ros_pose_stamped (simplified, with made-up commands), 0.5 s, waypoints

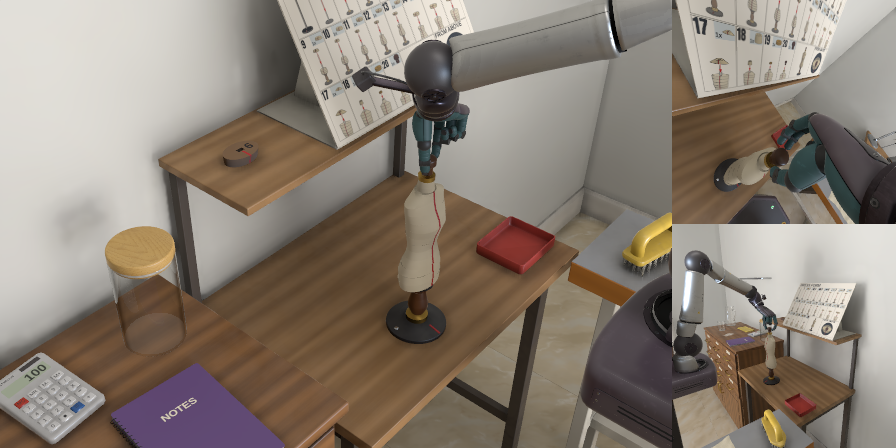R 506 40 355, -1 0 -100, 46 -89 0, 35, tips 15 22 124, 23 71 125, 6 71 125, -10 40 63, -21 39 58. Base. Camera -146 976 1070, 54 -59 -60, -74 -67 0
pose: {position: {x: 0.5064, y: 0.0401, z: 0.3553}, orientation: {x: -0.972, y: -0.236, z: 0.004, w: 0.001}}
gripper: {position: 0.0347}
thumb: {thumb_x: 0.0149, thumb_y: 0.0215, thumb_z: 0.1243}
index: {index_x: 0.0234, index_y: 0.0714, index_z: 0.1253}
middle: {middle_x: 0.0064, middle_y: 0.0712, middle_z: 0.1254}
ring: {ring_x: -0.0098, ring_y: 0.0405, ring_z: 0.0633}
little: {little_x: -0.0212, little_y: 0.0392, little_z: 0.0578}
base: {forward: 0.0000, left: 0.0000, turn_left: 0.000}

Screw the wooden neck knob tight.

pose: {position: {x: 0.5043, y: 0.0419, z: 0.3561}, orientation: {x: -0.768, y: -0.640, z: 0.003, w: 0.002}}
gripper: {position: 0.0337}
thumb: {thumb_x: 0.0146, thumb_y: 0.0217, thumb_z: 0.1243}
index: {index_x: 0.0233, index_y: 0.0712, index_z: 0.1253}
middle: {middle_x: 0.0066, middle_y: 0.0708, middle_z: 0.1253}
ring: {ring_x: -0.0098, ring_y: 0.0405, ring_z: 0.0664}
little: {little_x: -0.0212, little_y: 0.0390, little_z: 0.0591}
base: {forward: 0.0000, left: 0.0001, turn_left: 0.000}
